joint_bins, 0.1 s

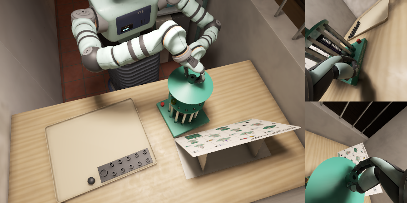R joints 111 37 -57 76 109 -98 63, 583 21 337, 0 0 -100, 85 53 0, 26, tips 13 20 104, 21 58 105, 6 58 105. L joints 42 47 -35 122 73 -83 41, 464 105 35, 3 -4 -100, -70 72 -5, 0, tips 28 -66 80, 24 -93 102, 4 -34 54. Torso joints 190. Base. Camera 905 -325 1000, -41 22 -89, 49 87 -1

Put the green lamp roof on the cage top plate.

128 128 128 129 128 128 128 34 128 128 128 128 128 128 128 128 128 128 128 128 128 128 128 128 0 128 128 128 128 128 128 128 128 128 128 128 128 128
